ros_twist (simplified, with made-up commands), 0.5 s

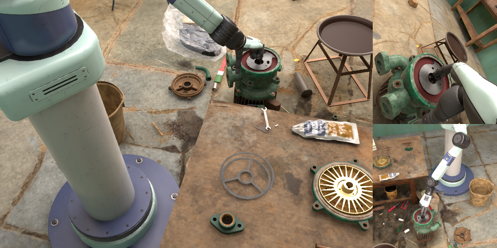R 657 71 324, 8 -13 -99, 99 13 6, 96, tips 15 -12 123, 25 100 126, 7 106 125, -10 40 66, -21 39 60. Camera -54 -648 1187, 32 55 -77, 82 -57 -6

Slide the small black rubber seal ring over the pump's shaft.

twist: {linear: {x: 0.006, y: 0.009, z: 0.023}, angular: {x: -0.10, y: -0.13, z: -0.01}}
gripper: {position: 0.085}
thumb: {thumb_x: 0.000, thumb_y: 0.000, thumb_z: 0.000}
index: {index_x: -0.001, index_y: 0.005, index_z: 0.000}
middle: {middle_x: 0.000, middle_y: 0.000, middle_z: 0.000}
ring: {ring_x: 0.000, ring_y: 0.000, ring_z: 0.000}
little: {little_x: 0.000, little_y: 0.000, little_z: 0.000}
